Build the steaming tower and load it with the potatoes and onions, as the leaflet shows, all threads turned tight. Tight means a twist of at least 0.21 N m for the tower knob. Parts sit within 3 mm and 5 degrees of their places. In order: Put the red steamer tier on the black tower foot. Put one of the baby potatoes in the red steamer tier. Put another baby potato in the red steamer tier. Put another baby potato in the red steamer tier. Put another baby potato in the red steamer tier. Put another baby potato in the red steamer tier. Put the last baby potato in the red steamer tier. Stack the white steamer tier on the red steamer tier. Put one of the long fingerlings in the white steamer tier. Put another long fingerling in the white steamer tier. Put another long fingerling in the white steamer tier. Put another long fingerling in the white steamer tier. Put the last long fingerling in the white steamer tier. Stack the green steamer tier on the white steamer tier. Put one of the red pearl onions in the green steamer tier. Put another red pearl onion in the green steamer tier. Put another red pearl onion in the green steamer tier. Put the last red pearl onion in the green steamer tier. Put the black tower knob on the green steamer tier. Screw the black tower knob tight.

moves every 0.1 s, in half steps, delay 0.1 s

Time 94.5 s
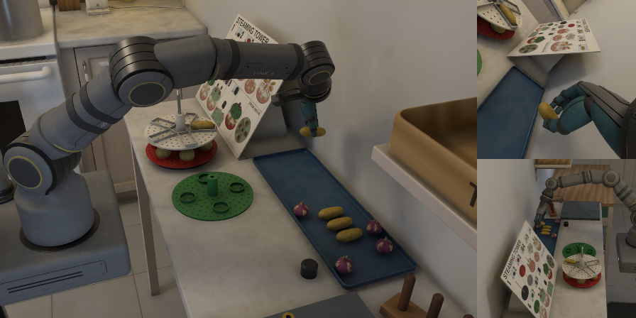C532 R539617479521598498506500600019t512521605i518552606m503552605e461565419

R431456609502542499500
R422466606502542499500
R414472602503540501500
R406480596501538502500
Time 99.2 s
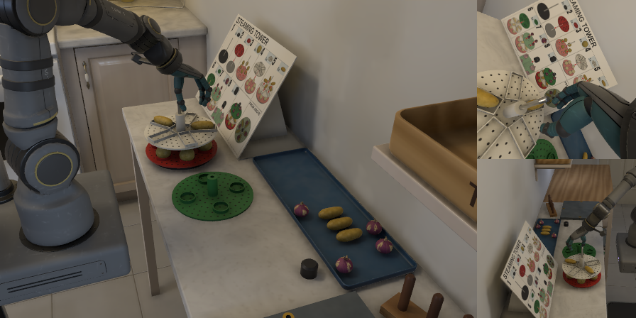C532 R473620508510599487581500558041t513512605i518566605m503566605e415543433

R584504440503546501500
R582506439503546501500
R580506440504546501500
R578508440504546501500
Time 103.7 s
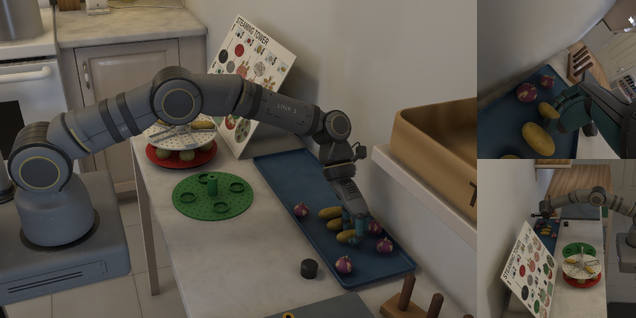C532 R557654429500600500533500406021t513522604i518555606m503556606e472584439

R500488500
R496470501t500506499i500497499
R488452508
R460436527500496500500
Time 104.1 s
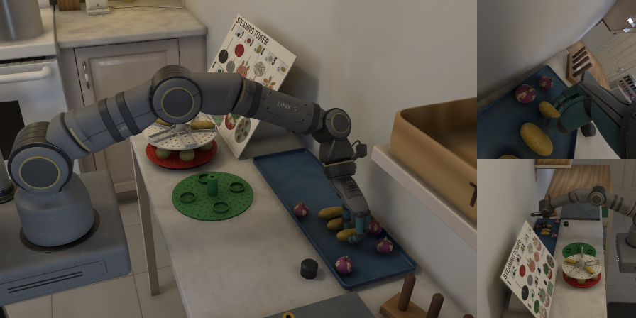C532 R557652429500600500534500406020t513524604i517556605m503556606e471583439

R431434549500494500500e444410509
R408440566500492500500e428402512
R397448574500492500500e424410511
R392458578501490502500
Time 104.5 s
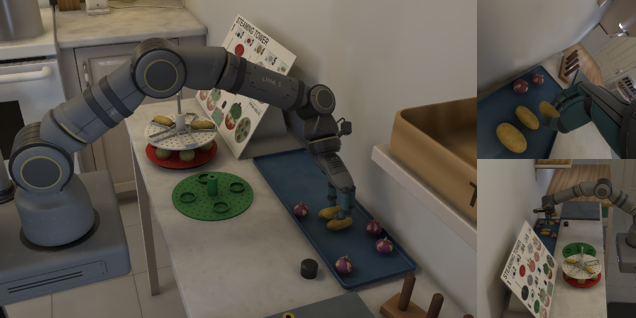C532 R547641436501600500536500407020t513524604i518556605m503556606e463569441

R390462578501490502500
R390468578501488502500
R391470580501488502500
R389474581501488502500
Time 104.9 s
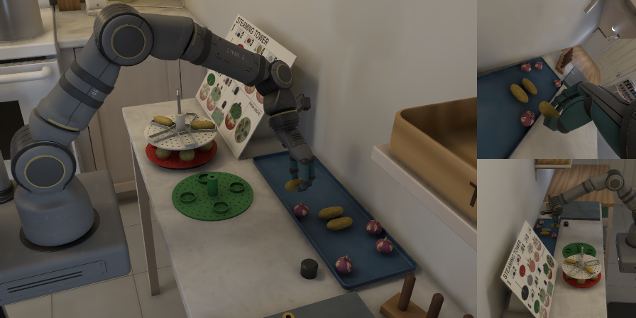C532 R529634449501600500542500409020t513524604i518556605m503556606e449556443

R389476581499488503500
R389476581499488503500
R389478581499488503500
R389480581501488502500
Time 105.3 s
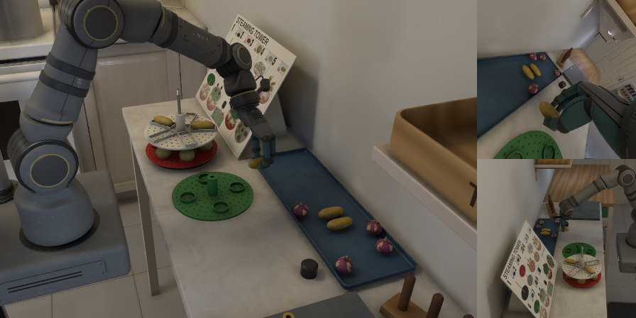C532 R510630463500600500549500413020t513524604i518556605m503556606e437550443

R389482581501488502500
R388484579501488502500
R388486579501488502500
R388486579500488500500
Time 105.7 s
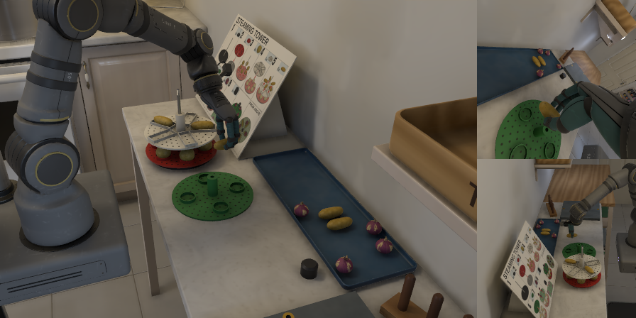C532 R490627478500600500555500416020t513524604i518556605m503556606e429547443

R389490581500490500500
R389494581500490500500
R391500580501492502500
R394512577501492502500
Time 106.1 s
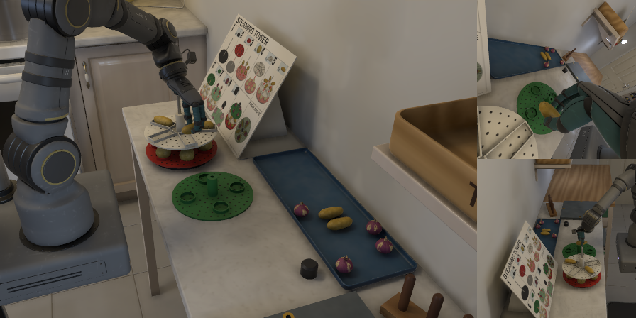C532 R471625492501600500560499420020t513524604i518556605m503556606e425546445

R404526570501492502500
R431544549
R462554525
R488550508
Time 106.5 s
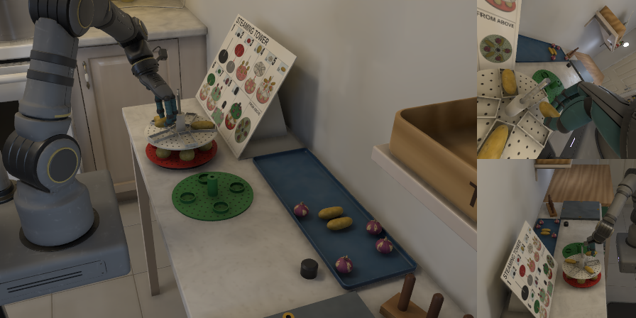C532 R454629504500600500564500423020t513524604i518556605m503556606e424549452

R498536501
R502520499m501496499
hold
hold
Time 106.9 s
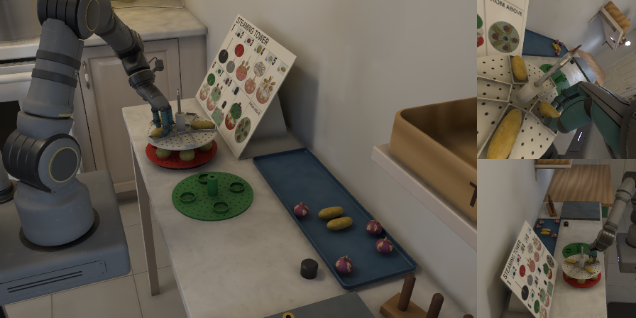C532 R452636505500600500564500423020t513524604i518556605m503556606e425551456

hold
Rt500505499i500498500m500497499
R501500497t500502500i500499500m500499500
Rt500499500i500501500m500501500
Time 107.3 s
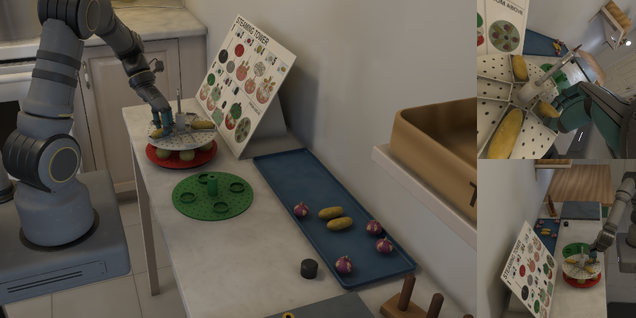C532 R452636505500600500564500423020t513523605i518556605m504555606e425551456

R503496497t500499500i500501500m500502500
R505474496t500498500i500502500m500502500
R514450491t500498500i500503500m500503500
R542442474500502500500t500493500i500507500m500507500
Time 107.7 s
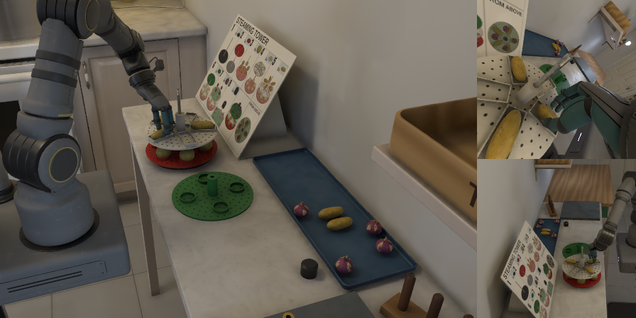C532 R452634505500600500564500423023t513522605i518558605m504557606e425551455

R574450456500506500500t500491500i500509500m500509500
R601468441500510500500i500506500m500507499
R612484436500510500500
R615496433500510500500
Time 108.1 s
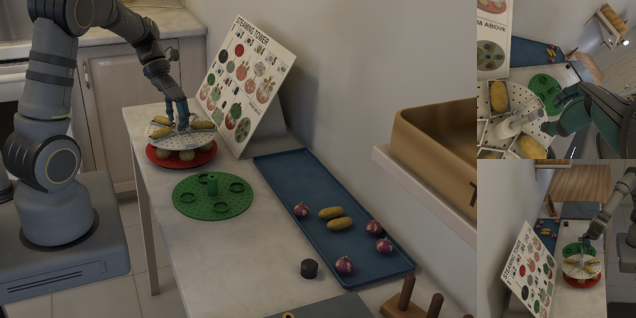C532 R465627498500600500561500421040t513514605i518566605m504566605e425548449

R617502432500510500500
R615506433500512500500
R615510433500514500500
R615512433499514498500
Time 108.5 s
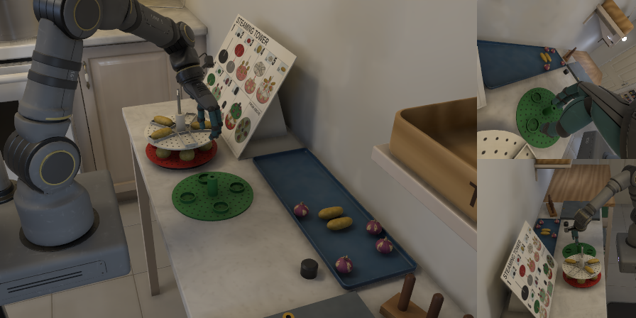C532 R484627487499600500556501417041t513513605i518566605m504567605e429548446

R615514433499514498500
R613516433499512498500
R613518433500512500500e559526501
R613520433500512500500
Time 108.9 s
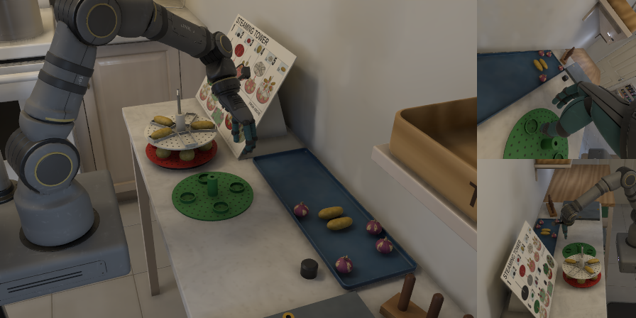C532 R504630475499600500549500413041t513513605i518566605m504567605e436550447

R613522433500514500500
R613524433499512498500
R611528434499512498500
R610532436501510497500
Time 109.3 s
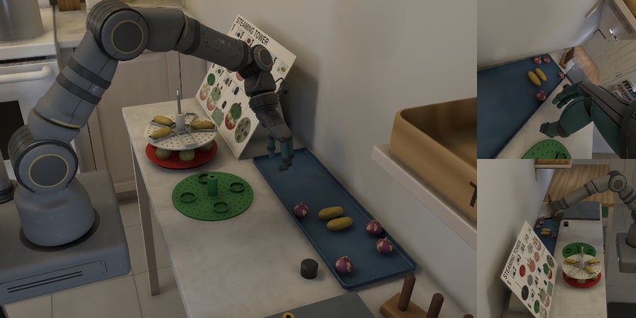C532 R524633464499600500542500409041t513513605i518566605m504567605e447557447

R608536437501510497500
R605544440501510497500
R594550446499508498500
R571552459500506500500
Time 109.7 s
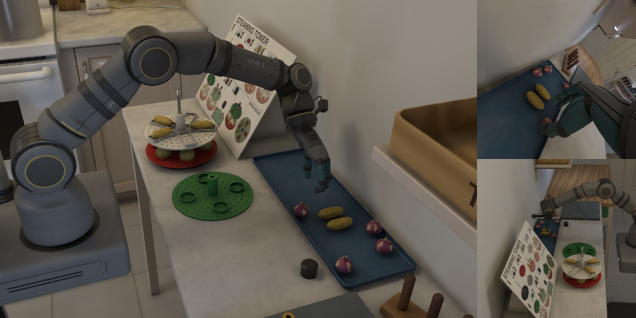C532 R542640453500600500536500407041t513513605i518566605m504567605e460568447

R544546474500504500500
R521530487
hold
hold
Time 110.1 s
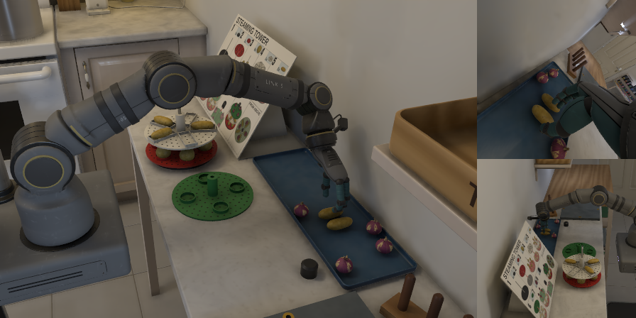C532 R550647448499600500534500406041t513513605i518566605m504567605e467579446

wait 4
R498500501
hold
hold
hold
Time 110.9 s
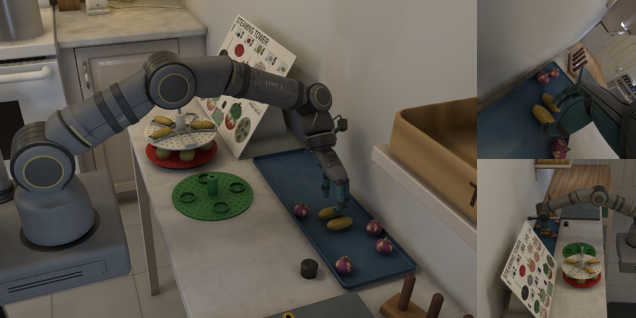C532 R550648448499600500534500406041t513513605i518566605m504567605e467579446

R500512500t500504500i500497500m500498500
R498526501500498500500t500507500i500495500m500495500
R498534501i500495500
R497530499t500506500i500495500m500495500
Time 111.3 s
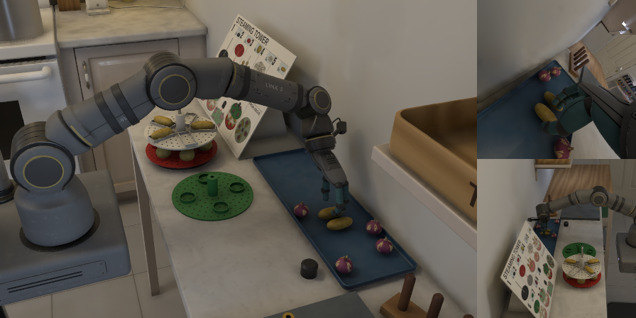C532 R550650448499600500534500406034t513517605i518563605m504564605e468580447

R499518498t500505500i500495500m500495500
Rt500505500i500495500
Rt500505500i500495500m500496501
Rt500505500i500495500m500496501
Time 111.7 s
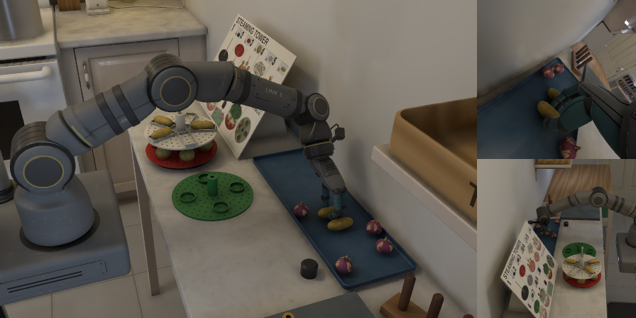C532 R549653448500600500535500406022t513522605i518557605m504558605e468581447

Rt500500499i500499500m500496500
Rt500503499i500498499m500500499
Rt500507498i500496499m500499499
hold
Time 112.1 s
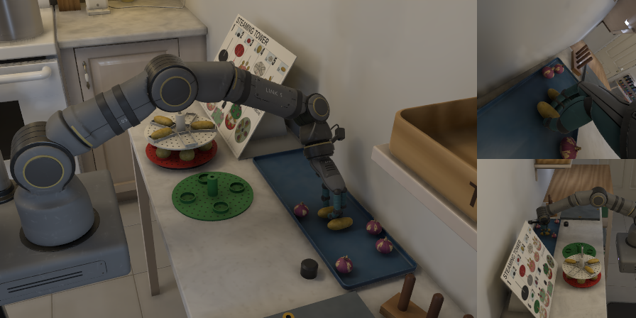C532 R549653448499600500534500406021t513523605i518555605m504556605e468581447

R500496500
R500490500
R499470503500498500500
R490450509500496500500
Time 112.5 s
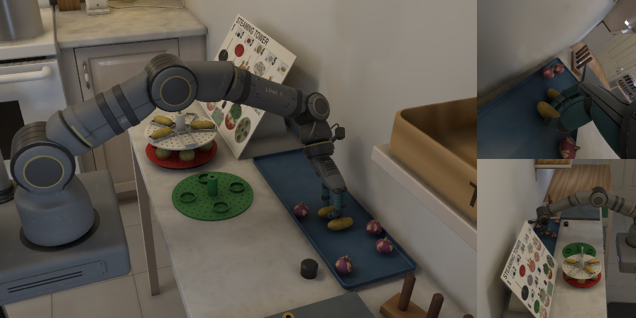C532 R549653448499600500534500406020t513524605i518555606m504556605e468581447

R468434531500490500500
R440432556500482500500
R419438576500476500500e435416506
R409446585500472500500e432422502
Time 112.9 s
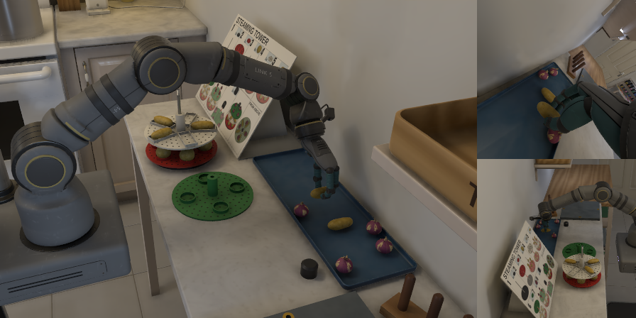C532 R543642455500600500541500409020t513524605i518555606m504556605e463573448

R406456588500470500500
R405460590500468500500
R403466591500468500500
R403468591501466502500
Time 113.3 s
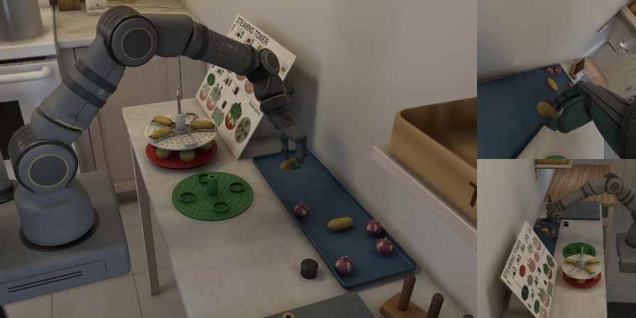C532 R527634470501600500557499418020t513524605i518555606m504556605e451560448

R403472591501464502500
R405474592501464502500
R403476593501464502500
R403478593501464502500
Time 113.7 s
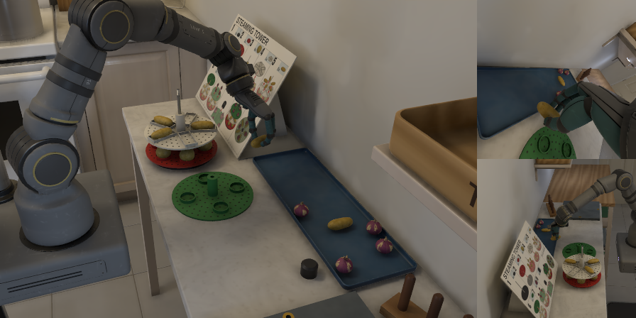C532 R510630487500600500573500432020t513524605i518555606m504556605e441553449

R403478591500464500500
R403480591500464500500t502506499m500498499
R401484594500464500500
R401488594501466502500
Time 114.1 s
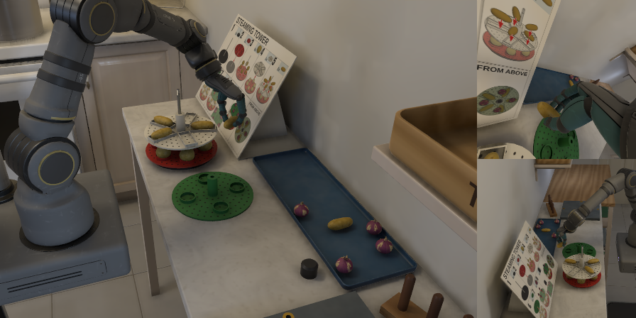C532 R493626503500600500586500449020t513524605i518555606m504556605e433551450

R401492594501468502500
R403498593501472502500
R406512590500474500500
R414526581500478500500
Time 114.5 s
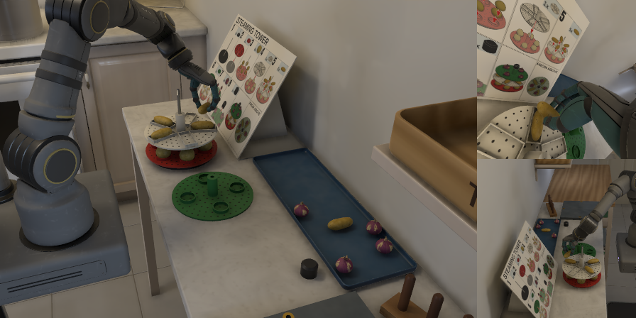C532 R476625520500600500594500467019t514524605i518555606m504556605e430551454

R440544556500484500500
R469554528501490502500
R492550509
R500536500
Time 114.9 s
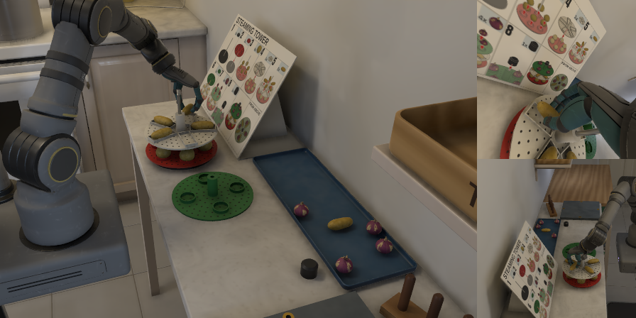C532 R466633529500600499597500476019t514524605i518555606m504556605e429555461

hold
R501506497502500499500
Rt499506499
hold
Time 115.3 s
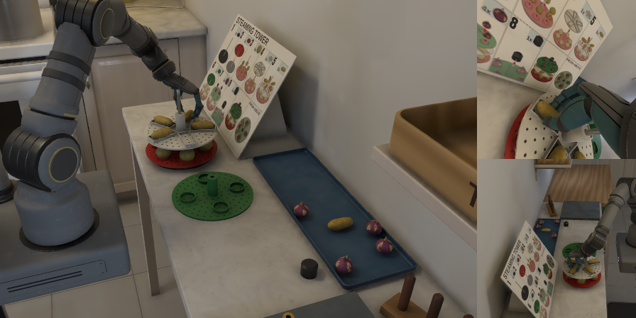C532 R466636529500600500597500476019t514524605i518555606m504556605e429556462

hold
hold
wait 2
R503500497
hold
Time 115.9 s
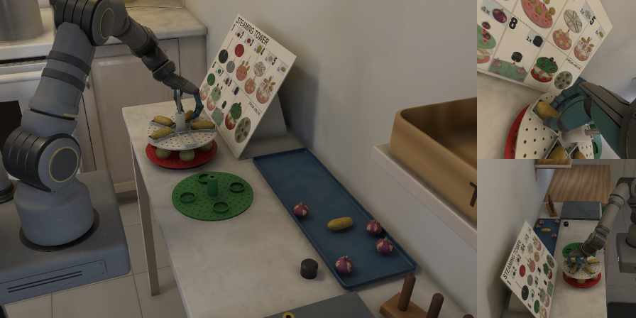C532 R466636529500600500597500476019t513524605i518555606m504556605e429556462

hold
R501498497
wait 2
Rt501503499i500498499m500499500
R502500499t500501500i500499500m500499500
Rt500499500i500501500m500501500
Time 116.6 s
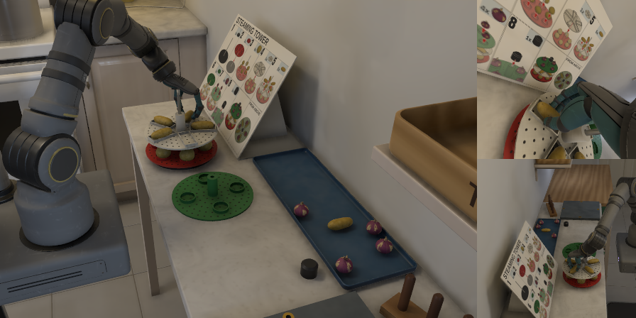C532 R466636529500600500597500476020t513524605i518555606m504556605e429556462

R501496497t500498500i500502500m500502500
R505474494t500498500i500503500m500503500
R511450488500504500500t500496500i500503500m500504500
R535442464500510500500t500491500i500508500m500509500
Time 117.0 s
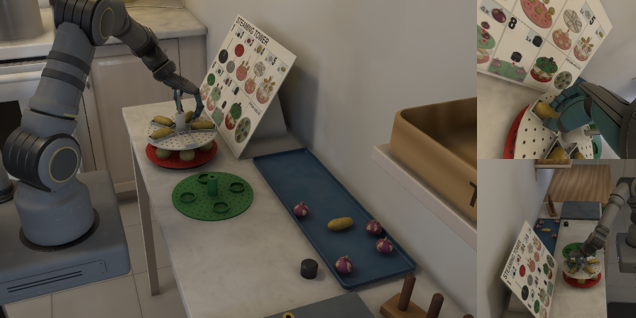C532 R466635529500600500597500476023t513522605i518557606m504558605e429556462

R560452437500516500500t500491500i500508500
R583470416500520500500m500505500e512478452
R590482407500524500500
R594494404498526501500
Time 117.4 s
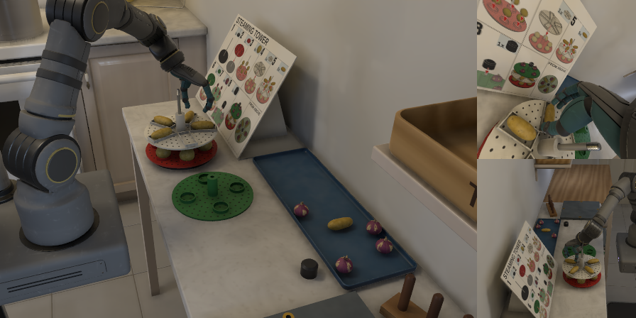C532 R474627521500600501595500469040t512514605i518565606m503566605e429552455

R593500402498528501500
R594504404500530500500
R594506404500530500500
R594510404500532500500
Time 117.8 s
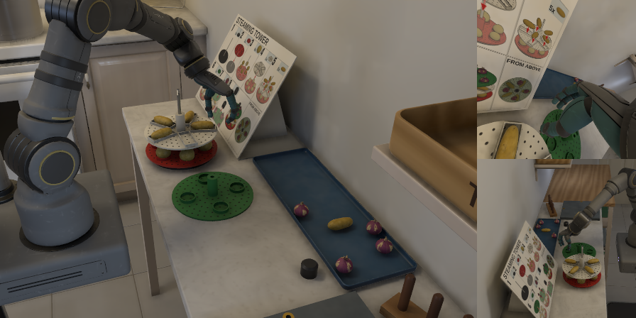C532 R490626504500600500589500453041t512512605i518566606m503566605e432550449

R594512404500532500500
R592514404500534500500
R592514404500532500500
R592516404500532500500
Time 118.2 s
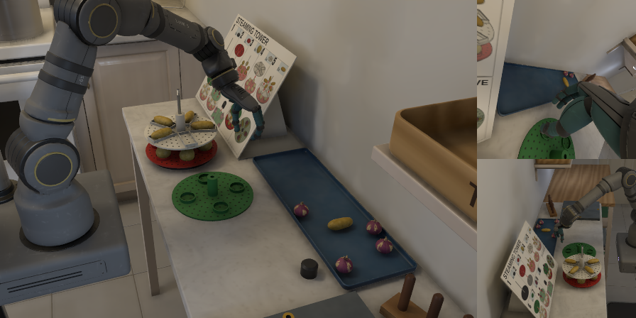C532 R506628487500600500578501437041t512512605i518566606m503566605e437551447

R592518404499532498500
R592520404499532498500
R590522407499532498500
R590524407500532500500
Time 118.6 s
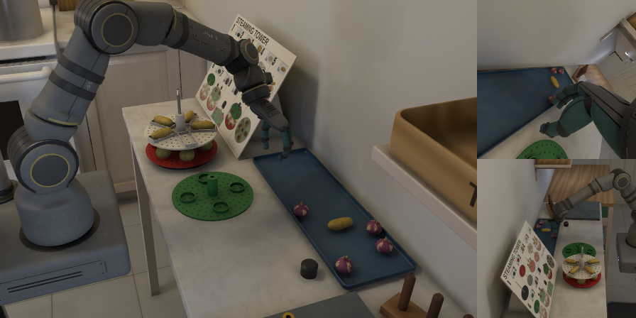C532 R522632471500600500564500423041t512512605i518566606m503566605e444555447

R590526407500530500500
R590530407500528500500
R589534408499526498500
R585540411499524498500
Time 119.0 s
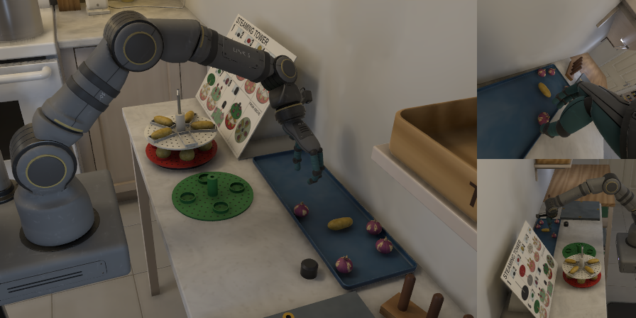C532 R538636455499600500549501413041t512512605i518566606m503566605e455563446

R578546419499520498500
R559548440500516500500
R538546461500510500500
R517530482499506498500
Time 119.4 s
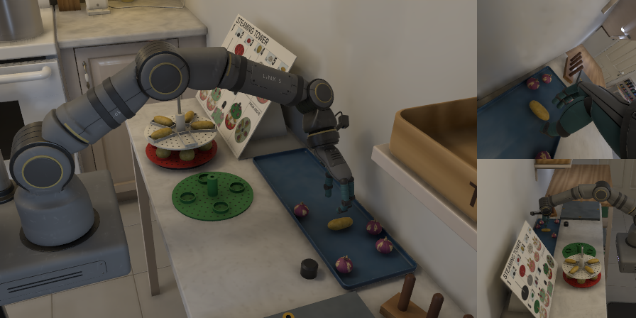C532 R551644441499600500537500407041t512512605i518566606m503566605e466575443

R506514492
hold
hold
hold
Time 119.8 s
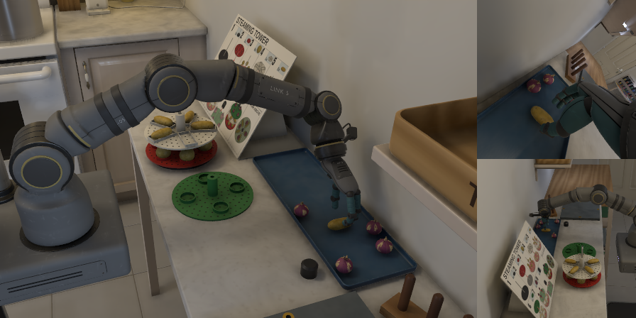C532 R553648438500600500534500406041t512512605i518566606m503566605e469579443

hold
R500500500
R498500501
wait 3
R500512500500498500500t500506500i500496500m500497500e504504492
R500526500500496500500t500508500i500494500m500495500
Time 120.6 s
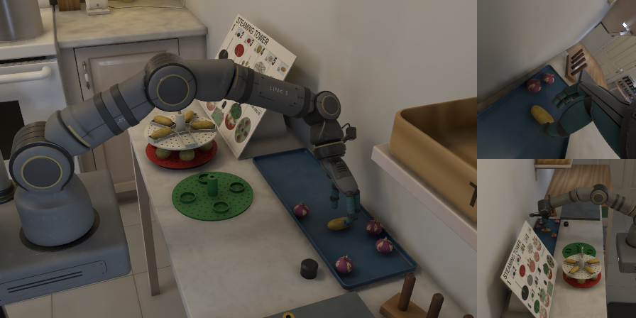C532 R553648438500600500534500406041t512512605i518566606m503566605e468579443

R500534500m500495500
R500530500t500507499i500494500m500495500
R500520500t500506499i500494500m500495500
Rt500506500i500494500m500495500
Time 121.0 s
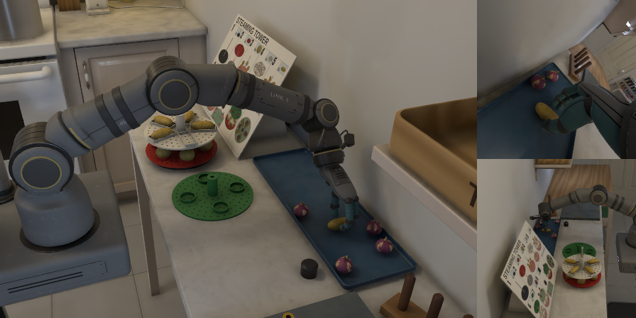C532 R553652439500600500536500407028t513520605i518560606m504561605e469580442

Rt500504500i500494500m500495500
Rt500498500i500499500m500495500
Rm500497500
Rt501506498i499495498m500499499
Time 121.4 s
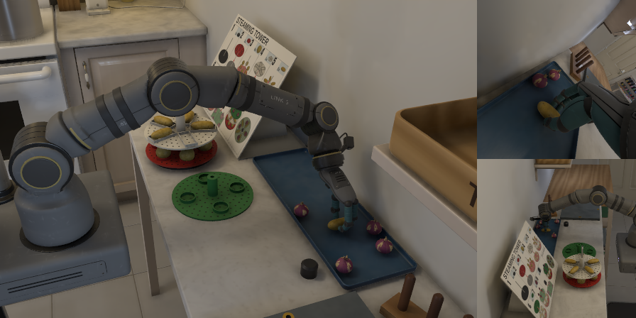C532 R553654438500600500536500407021t512523605i518556606m504556606e469581443

Rt501510498i499494498
R500498500
R500494500t500507499
R500488500500498500500i500495499
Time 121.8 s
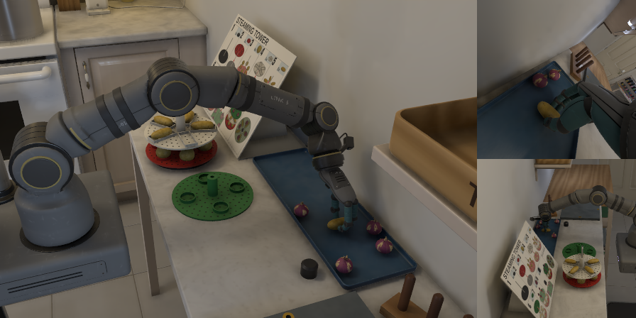C532 R553654439500600500536500407020t513523604i518555605m503556605e469581443

R498472501500496500500
R492454509500492500500
R474438531500484500500
R455432556500472500500
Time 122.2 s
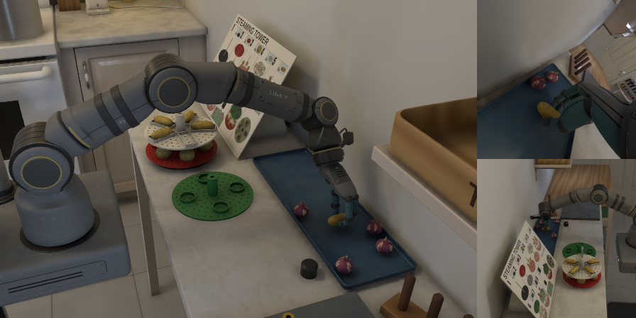C532 R553650439500600500538500407020t512523605i518555606m503556605e468578442

R437436574500464500500
R428446579501458502500
R426458578501456502500
R426466573501456502500
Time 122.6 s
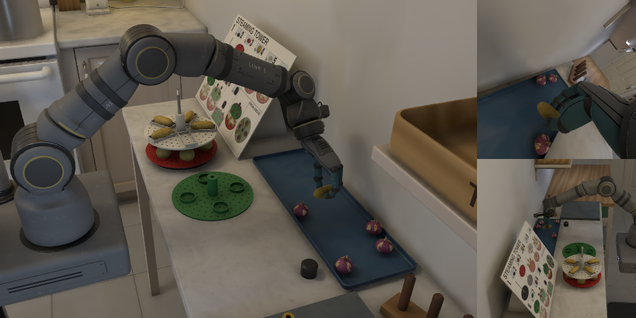C532 R544639450500600500555500416020t512523605i518555606m503556605e458565444

R427470569500456500500
R428472564500456500500
R427476562500456500500
R429478560501456502500
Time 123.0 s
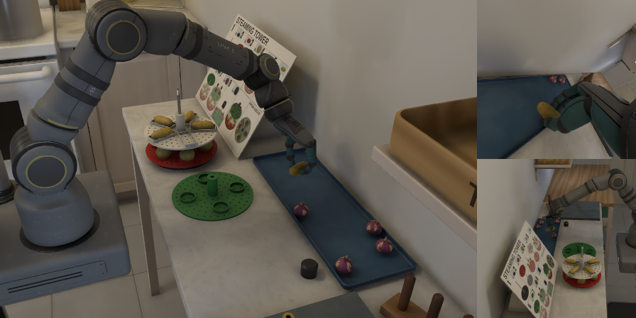C532 R531633463501600500575499434020t512523605i518555606m503556605e446555443

R428480558501458502500
R429480556501456502500
R429482554500456500500
R427482554500456500500
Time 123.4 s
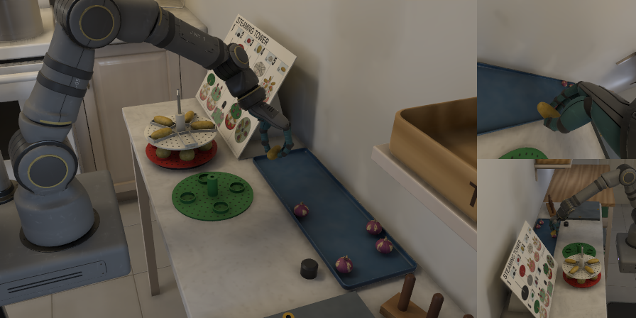C532 R518630473500600500590500456020t512523605i518555606m503556605e436549440

R424484553501456502500
R422484552501456502500
R421486550501456502500
R419488548500458500500
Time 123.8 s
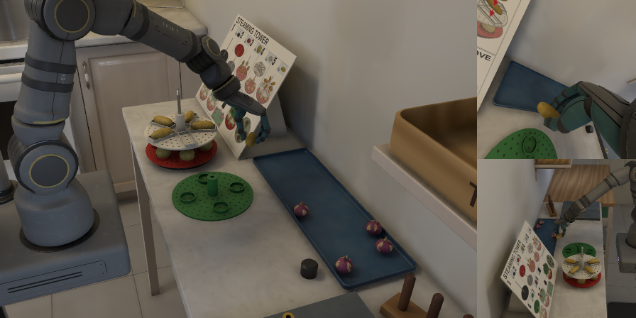C532 R505627483500600500598500481020t512523605i518555606m503556605e427545437

R413490550501456502500
R409492551501456502500
R403494551501456502500
R397500551500458500500
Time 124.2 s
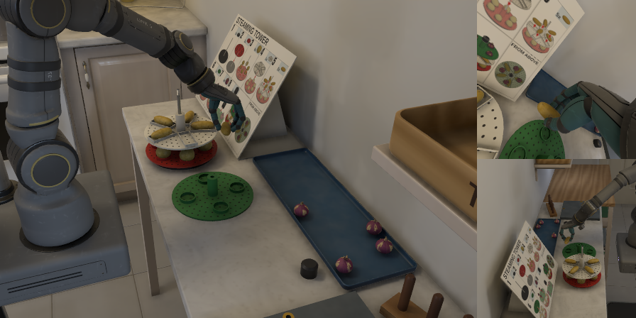C532 R490625492500600500600500508020t512523605i518555606m503556605e419543433

R397514547500460500500t502507499
R404530540500464500500
R435546527501476502500
R466554513501486502500
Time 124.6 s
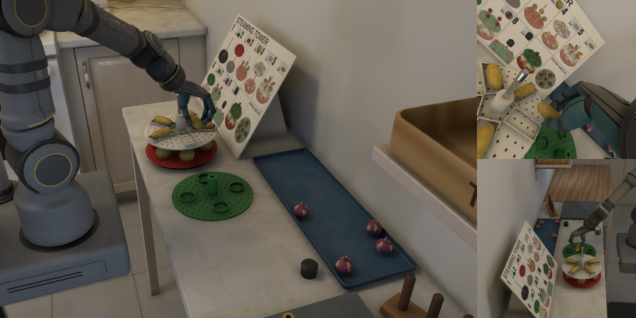C532 R472627500501600500595499532020t512523605i518555606m503556605e413543430

R492548502
R500534500
R502518499
hold
